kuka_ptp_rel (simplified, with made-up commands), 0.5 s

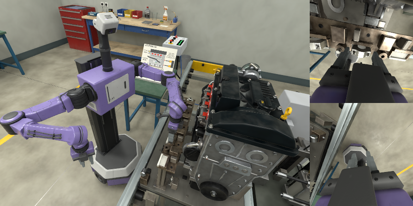R joints 98 109 88 134 53 117 -163, 318 -411 175, 0 0 -100, -50 -86 0, 30. L joints 94 4 94 59 52 118 -149, 574 -19 210, 0 0 -100, 27 -96 0, 70. Torso joints 666. Base. Camera 822 -589 920, -44 65 -62, 81 59 5

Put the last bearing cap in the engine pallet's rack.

R: PTP_REL {A1 0.01, A2 -0.05, A3 0.05, A4 0.00, A5 -0.01, A6 0.08, A7 0.00}
L: PTP_REL {A1 1.76, A2 13.75, A3 2.88, A4 16.65, A5 -1.68, A6 6.01, A7 20.82}
